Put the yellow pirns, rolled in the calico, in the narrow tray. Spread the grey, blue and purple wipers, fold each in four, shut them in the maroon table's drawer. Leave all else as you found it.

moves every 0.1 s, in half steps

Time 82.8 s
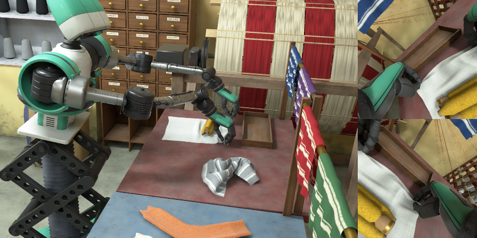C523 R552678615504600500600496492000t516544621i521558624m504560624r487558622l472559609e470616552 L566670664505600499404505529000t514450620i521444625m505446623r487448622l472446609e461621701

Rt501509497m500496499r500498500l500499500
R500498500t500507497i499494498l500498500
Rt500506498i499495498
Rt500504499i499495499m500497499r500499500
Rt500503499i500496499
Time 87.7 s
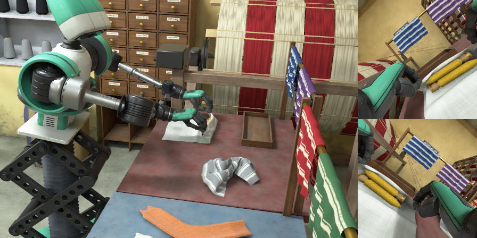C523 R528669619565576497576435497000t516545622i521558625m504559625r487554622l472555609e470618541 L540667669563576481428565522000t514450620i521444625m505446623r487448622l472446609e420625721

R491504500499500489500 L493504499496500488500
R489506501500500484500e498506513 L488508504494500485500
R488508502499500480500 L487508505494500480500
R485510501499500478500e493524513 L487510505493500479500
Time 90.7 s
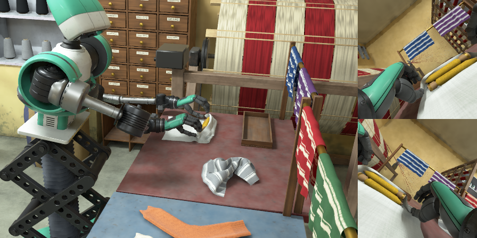C523 R524672620583556496556417497022t515528624i521566625m504565625r487565622l472568609e467629544 L536670670580556476447583516022t515472624i521435626m504435626r487434622l473432609e402660693

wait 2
Rt500499500i500501500m500501500r500502500l501501500 L498498501
R497496499499500503500t500493500i500506500m500507500r500507500l501506500 L498494501502500504500t500505500i500494500m500494500r500495500l500495500
R495492498498498505500t500491500i500509500m500509500r500509500l500509500e498506483 L496492500501500506500t500509500i500491500m500491500r500491500l500491500
R491484496499496512500i500507500l500507500e496508468 L492486502504500512500
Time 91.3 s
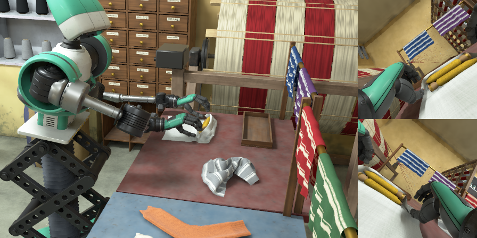C523 R524671619582558496558418498032t515523624i521571625m504571625r487571622l473573609e467629543 L536669671578557476445582517031t515476624i521430626m504430626r487430622l473428609e402658696

R487480493500494518500 L488480504505500518500
R485470490502490524500 L487468505508500523500
R487466489500488530500 L487468505508500528500
R492466489499488532500 L490466503510500531500
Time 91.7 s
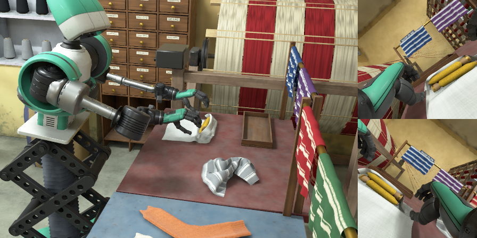C523 R520666618571570501570429502040t515519624i521574625m504574625r487575622l473577609e467627534 L533664672569569479434572520040t515481624i521426626m504426626r487425622l473423609e407634718

R497466490497488533500 L496466500511498533500e568322559
R501468493498488530500 L499468494510500531500e554368530
R501470493497488529500 L502474490509500529500
R501474493498490526500 L502478490509502525500
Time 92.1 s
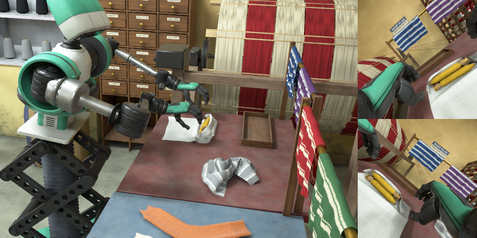C523 R519661616554584505583445509040t515519624i521574625m504574625r487575622l473577609e468621526 L532659671553583485420555523040t515481624i521426626m504426626r487425622l473423609e417606725

R502476495498490522500e502472478 L501478493507502521500
R501482497500492516500e503476485 L498482496505500518500
R501486497499496512500 L497486499503500514500
R501492497499498507500
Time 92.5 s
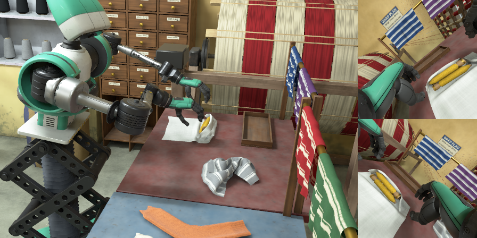C523 R519657615543590507589456514040t515519624i521574625m504574625r487575622l473577609e468616523 L531655670542590488414543526040t515481624i521426626m504426626r487425622l473423609e420604725

L500496500
hold
hold
R497500499501500502500 L502500495502500504500t500505500i500495499m500495499r500495500l500495500
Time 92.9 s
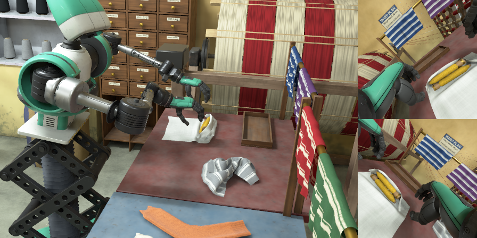C523 R519657615542591507589458515040t515519624i521574625m504574625r487575622l473577609e468616523 L531655670541591488413542526040t515481624i521426626m504426626r487425622l473423609e420603725

R495500496499500503500 L505498488502500508500t500510500i500489499m500489499r500490500l500491500
R492498493499500503500 L509498479504498512500t500514500i500485500m500485500r500486500l500487499
R488498490498498505500 L514496470505498518500e554464491
R482498487499498507500 L520496457507498526500e578444481
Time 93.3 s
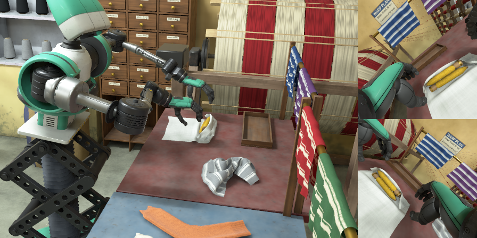C523 R517657614539592506591461516040t515519624i521574625m504574625r487575622l473577609e468615521 L533655666531595491409533527068t515494624i521411626m503411625r487411622l473410609e426600724

R478496484498498508500 L525494448510498531500l500498500e592428464
R475498484498496510500 L525500441512496535500e599424452
R477496483498496510500 L527498440510496536500
R477498483498498510500 L527498440510496536500
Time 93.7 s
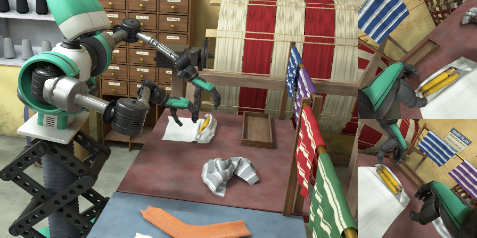C523 R512656611533594506592466518040t515519624i521574625m504574625r487575622l473577609e467614517 L538655654507600498404508526070t515495624i521411626m503410625r487410622l472408608e446585715

R477494483498498510500 L527496440509496534500
R475496484497498511500 L523504442508496532500
R475496484497496511500 L520514448509498529500
R475496484497496511500 L513526466506500520500
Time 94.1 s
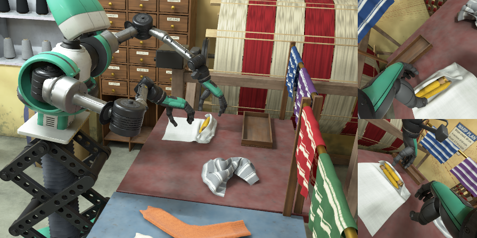C523 R507656607526596505594473521040t515519624i521574625m504574625r487575622l473577609e465613514 L541657643485599504404484524070t515495624i521411626m503410625r487410622l472408608e462577700

R475496484498496510500 L507534483502500508500
R476496485498498510500 L501540497
R475496486498498510500 L498538501
R475496484498498508500 L496538502
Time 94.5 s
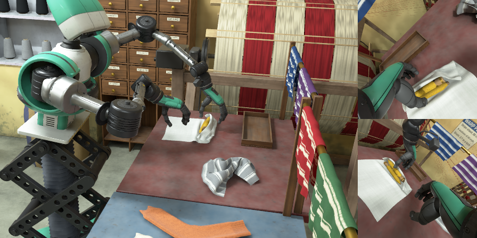C523 R502655604519598505595480523040t515519624i521574625m504574625r487575622l473577609e464613510 L542665642483599504404483524070t515495624i521411626m503410625r487410622l472408608e466579696

R477498483498498508500 L498534501500500500500
R481498485498498508500 L498532501
R485498490498498508500e497490490 L498526501
R488498495498498505500e499490494 L498516501
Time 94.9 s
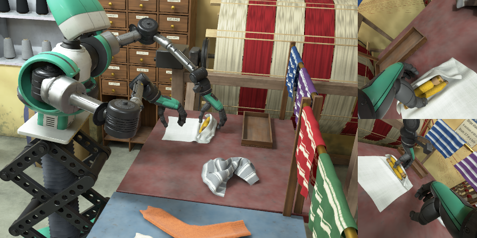C523 R498655601514599503596485524040t515519624i521574625m504574625r487575622l473577609e463612507 L541671642483598504404482524070t515495624i521411626m503410625r487410622l472408608e467582695

R492498498 L500510500
R496498497
hold
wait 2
L497498499
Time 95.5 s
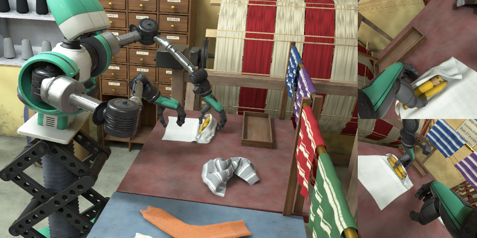C523 R498655601514599503596486525040t515519624i521574625m504574625r487575622l473577609e462611507 L542672642483598504404483524070t515495624i521411626m503410625r487410622l472408608e468582694

L496498500
L494500501
L492500502
L488500502
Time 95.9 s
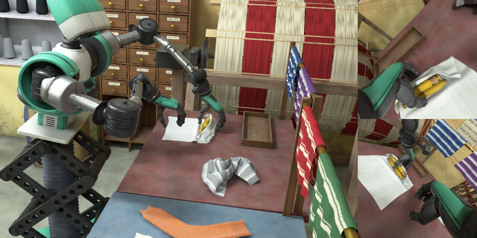C523 R498655601514599503596486525040t515519624i521574625m504574625r487575622l473577609e462611507 L541672642483598504404483524070t515495624i521411626m503410625r487410622l472408608e467582695

L486498503
L484498504
L486496503
L488492502
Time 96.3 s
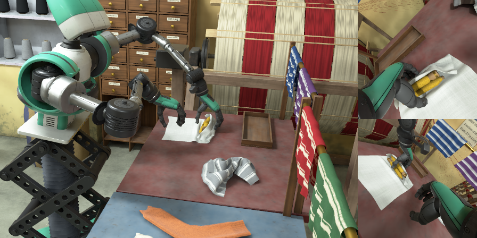C523 R498655601514599503596486525040t515519624i521574625m504574625r487575622l473577609e462611507 L538671643483599504404483524070t515495624i521411626m503410625r487410622l472408608e465581697

L489488501
L489488501
L490486503
L490486503
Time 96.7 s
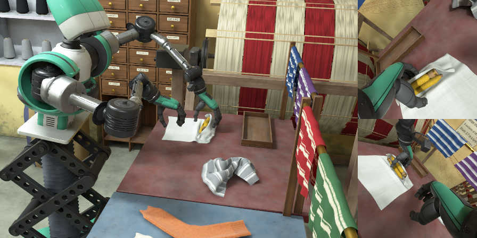C523 R498655601514599503596486525040t515519624i521574625m504574625r487575622l473577609e462611507 L536669643483599504404483524070t515495624i521411626m503410625r487410622l472408608e464580699

L489486501
L489488501
L489488501
L489488501
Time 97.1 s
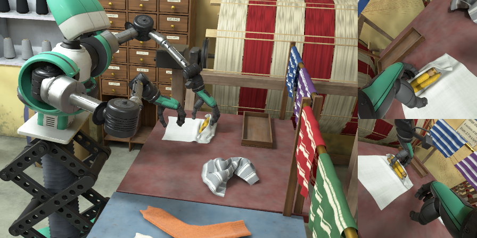C523 R498655601514599503596486525040t515519624i521574625m504574625r487575622l473577609e462611507 L533667644483599504404483524070t515495624i521411626m503410625r487410622l472408608e462579700

L490488503
L489488501
L488490502
L488490502
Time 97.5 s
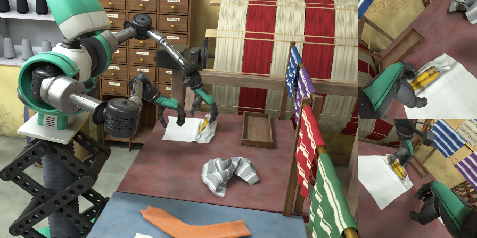C523 R498655601514599503596486525040t515519624i521574625m504574625r487575622l473577609e462611507 L531665644483599504404483524070t515495624i521411626m503410625r487410622l472408608e460578702

L488492502
L489492501
L490494503
hold
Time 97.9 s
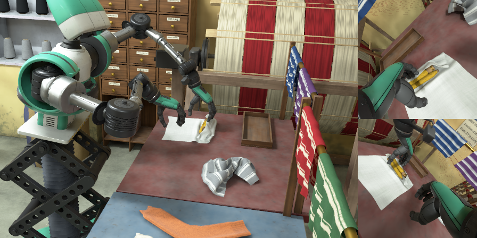C523 R498655601514599503596486525040t515519624i521574625m504574625r487575622l473577609e462611507 L529663644483599504404483524070t515495624i521411626m503410625r487410622l472408608e458577703

L496498502
hold
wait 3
L497498499
hold
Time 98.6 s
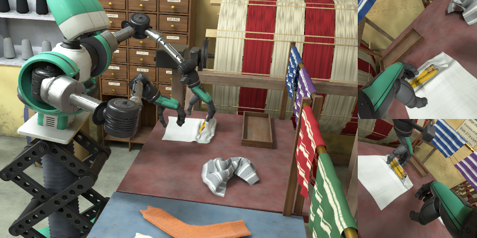C523 R498655601514599503596486525040t515519624i521574625m504574625r487575622l473577609e462611507 L528663645483598504404483524070t515495624i521411626m503410625r487410622l472408608e458577704

L496500500
L494500501
L489500501
L488502502
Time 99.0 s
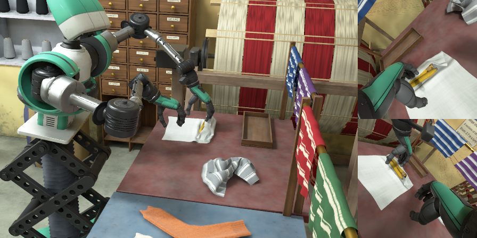C523 R498655601514599503596486525040t515519624i521574625m504574625r487575622l473577609e462611507 L527663645483598504404483524070t515495624i521411626m503410625r487410622l472408608e457577704

L488504502
L488504502
R500500500 L488504502
L489508501
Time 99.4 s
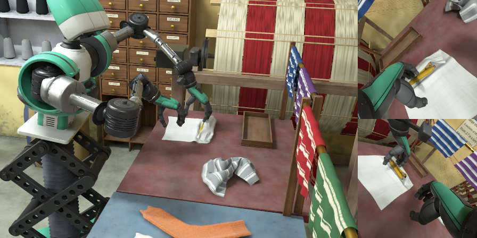C523 R498655601514599503596486525040t515519624i521574625m504574625r487575622l473577609e462611507 L525664645483599504404483524070t515495624i521411626m503410625r487410622l472408608e456578706

L490508503
L490510503
L492508502
L491510500
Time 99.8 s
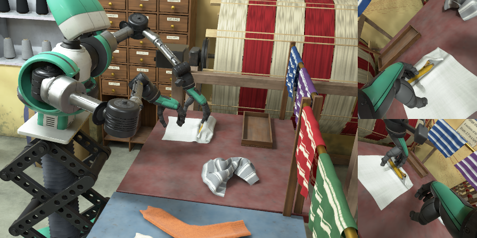C523 R498655601514599503596486525040t515519624i521574625m504574625r487575622l473577609e462611507 L523666646483598504404483524070t515495624i521411626m503410625r487410622l472408608e455578707

L493508499
L494506501
L496504502
hold
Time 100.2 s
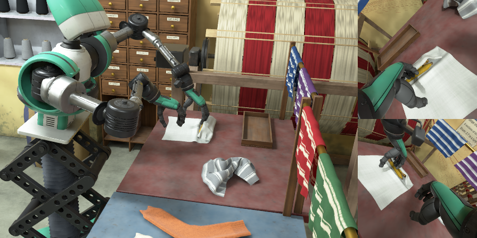C523 R498655601514599503596486525040t515519624i521574625m504574625r487575622l473577609e462611507 L522667646483598504404483524070t515495624i521411626m503410625r487410622l472408608e455579707

hold
hold
L497496499
L497490499
L497482499
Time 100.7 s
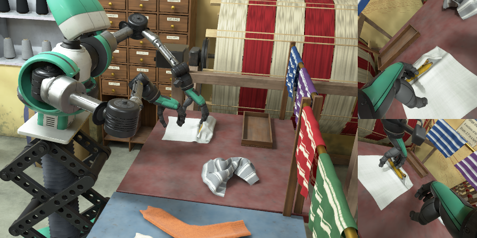C523 R498655601514599503596486525040t515519624i521574625m504574625r487575622l473577609e462611507 L522666646483598504404483524070t515495624i521411626m503410625r487410622l472408608e455579707

L497474499e490500507
L505470493
L514470488
L525478480
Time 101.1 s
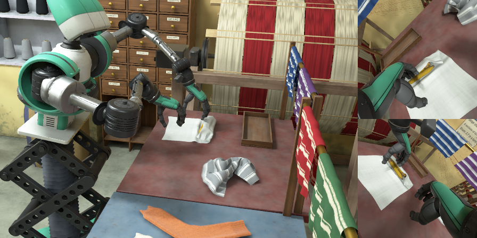C523 R498655601514599503596486525040t515519624i521574625m504574625r487575622l473577609e462611507 L523661644483598504404483524070t515495624i521411626m503410625r487410622l472408608e454578707

L532490471
L538496469
L536498470
L530506475
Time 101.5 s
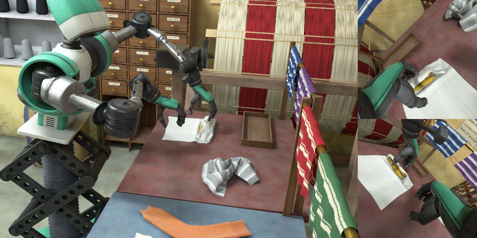C523 R498655601514599503596486525040t515519624i521574625m504574625r487575622l473577609e462611507 L530660638483598504404482524070t515495624i521411626m503410625r487410622l472408608e460576700

L522514482
L512522489
L503524496
L494526501
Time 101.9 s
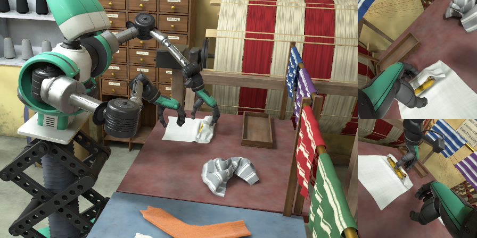C523 R498655601514599503596486525040t515519624i521574625m504574625r487575622l473577609e462611507 L533664636483598504404482524070t515495624i521411626m503410625r487410622l472408608e464577697

L492522502
L489510501
L489498501
L488488502
